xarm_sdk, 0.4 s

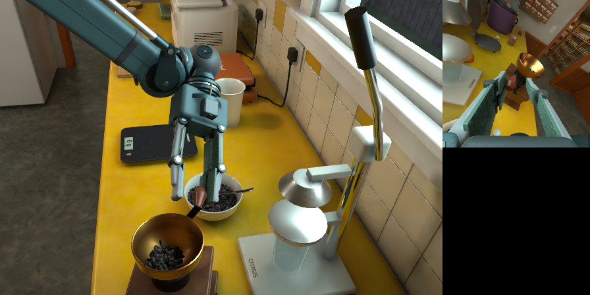R 783 -138 189, -19 -88 -43, -88 -4 47, 52. Camera 721 -634 682, 17 77 -61, 98 -20 3
arm.set_servo_cartesian([783.0, -138.5, 189.1, 132.7, -50.3, -47.8])
arm.set_gripper_position(268)

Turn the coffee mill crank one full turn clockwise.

arm.set_servo_cartesian([732.8, -122.1, 183.6, 213.1, -64.7, -133.8])
arm.set_gripper_position(267)
